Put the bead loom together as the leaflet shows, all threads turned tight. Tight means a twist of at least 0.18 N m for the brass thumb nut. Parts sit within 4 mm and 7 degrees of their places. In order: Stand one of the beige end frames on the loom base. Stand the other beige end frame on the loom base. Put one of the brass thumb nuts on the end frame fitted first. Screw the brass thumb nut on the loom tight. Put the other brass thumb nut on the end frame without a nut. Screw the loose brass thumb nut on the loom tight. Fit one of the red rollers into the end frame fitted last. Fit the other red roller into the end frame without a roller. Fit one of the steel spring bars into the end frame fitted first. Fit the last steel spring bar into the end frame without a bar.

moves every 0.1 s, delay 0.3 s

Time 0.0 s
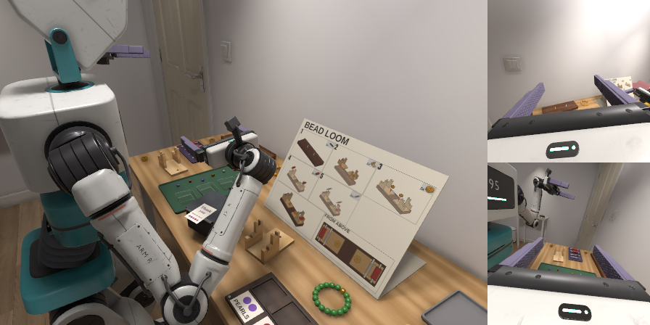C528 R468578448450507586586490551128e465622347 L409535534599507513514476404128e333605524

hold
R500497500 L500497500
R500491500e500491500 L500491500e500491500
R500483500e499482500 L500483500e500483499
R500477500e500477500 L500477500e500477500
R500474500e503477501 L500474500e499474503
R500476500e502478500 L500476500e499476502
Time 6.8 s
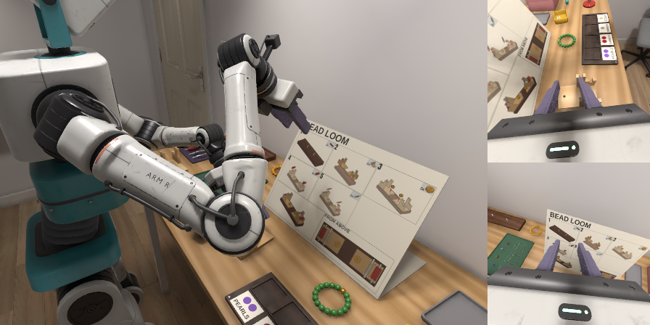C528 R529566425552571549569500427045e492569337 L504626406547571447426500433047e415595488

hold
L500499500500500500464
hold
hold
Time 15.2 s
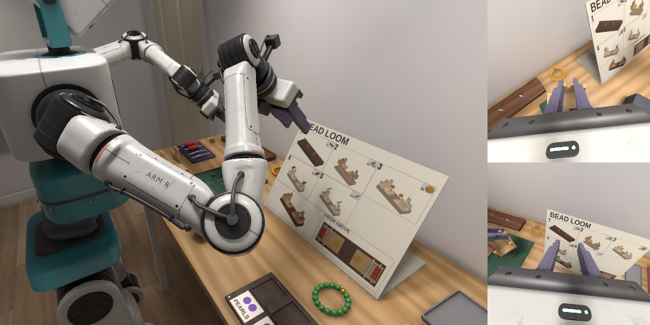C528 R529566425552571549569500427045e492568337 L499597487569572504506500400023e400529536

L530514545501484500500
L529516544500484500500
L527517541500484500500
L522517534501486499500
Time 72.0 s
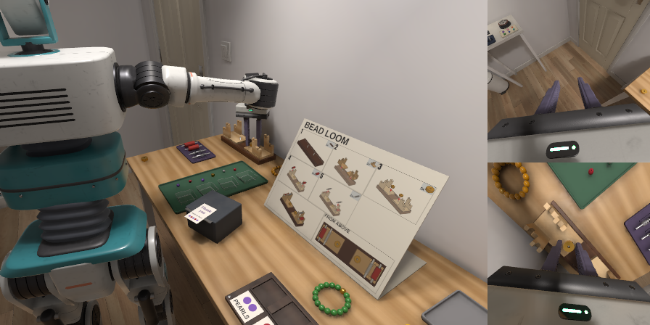C528 R503632543501600501404501529035e509556468 L289566524497571570600500504046e246528417

hold
R500500500500501500500
R500501500500508501500
R500501500500518501500
R500501500500533500500
R500501500500547500500
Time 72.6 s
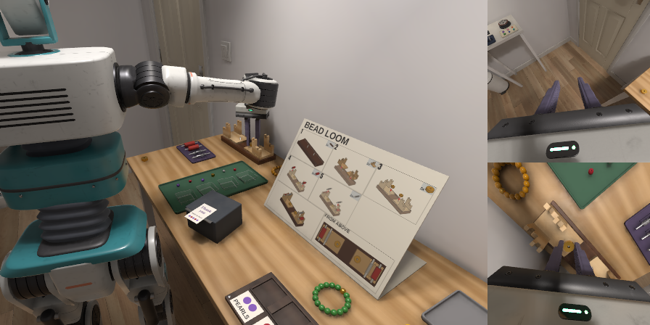C528 R503632543501600501404501530027e509556468 L289566524497571570600500504046e246528417

R500501500500553501500
R500501500500554501500
R500501500500555500500
R500501500500555500500
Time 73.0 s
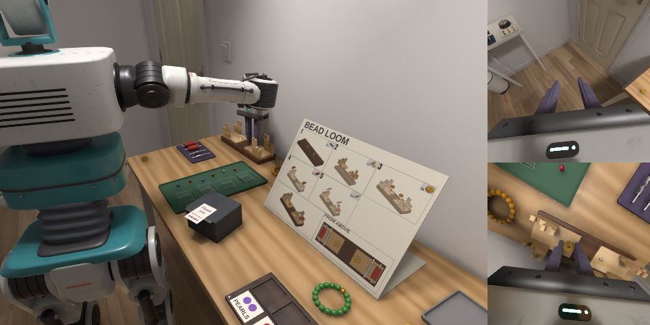C528 R503632543501600500429500570027e509556468 L289566524497571570600500504046e246528417

R500501500501554500500
R500501500501554500500
R500501500500554500500
R500501500500554500500
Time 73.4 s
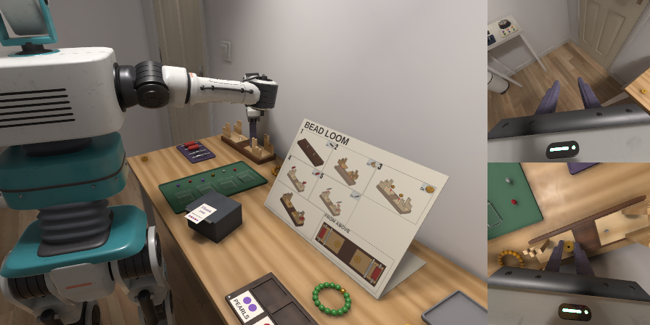C528 R503632543500600500503500600027e509557469 L289566524497571570600500504046e246528417

R500501500501554500500
R500501500501555500500
R500501500500555500500
R500501500500551500500e499505500
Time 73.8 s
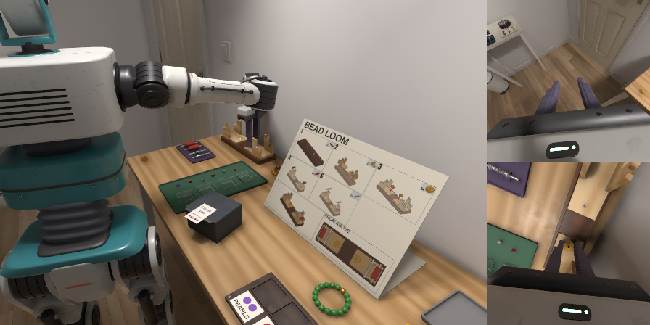C528 R503632543500600500582500558027e509557468 L289566524497571570600500504046e246528417

R500501500500537500500
R500501500500522500500
R500501500500510500500
hold
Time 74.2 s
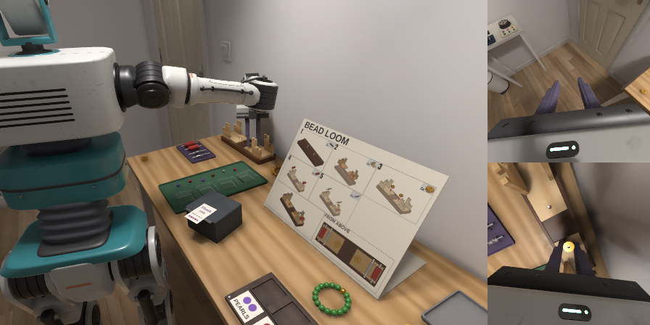C528 R503632543500600500600500491027e508558468 L289566524497571570600500504046e246528417

hold
R500501500500500500510
R500501500500500500508
hold
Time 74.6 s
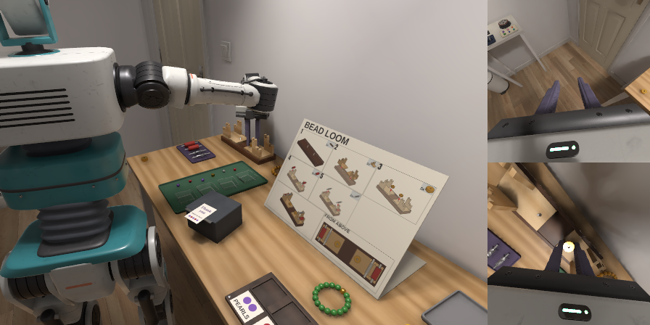C528 R503632543500600500596500471027e508558468 L289566524497571570600500504046e246528417

hold
hold
hold
R500500501500498500500
R500499501500492500500
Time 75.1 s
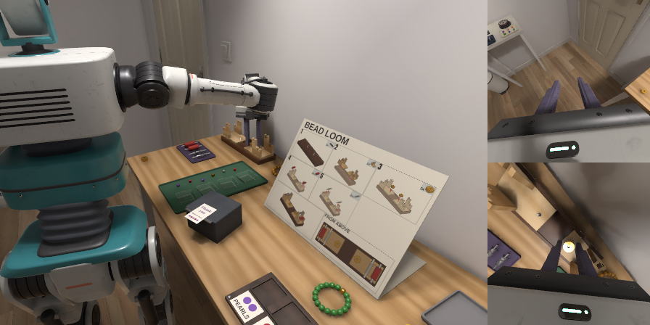C528 R503633543500600500596500471035e508558468 L289566524497571570600500504046e246528417

R500499500500483500500
R500499500500467500500
R500499500500453500500
R500499500500447500500
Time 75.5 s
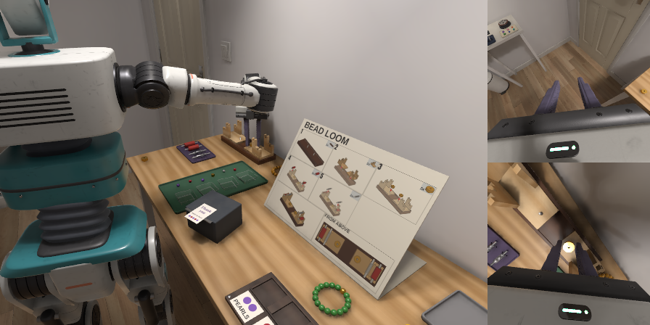C528 R503633543500600500598500479035e508559468 L289566524497571570600500504046e246528417

R500500500500445500500
R500500500500445500500
R501500500500446500500
R500500500500446500500
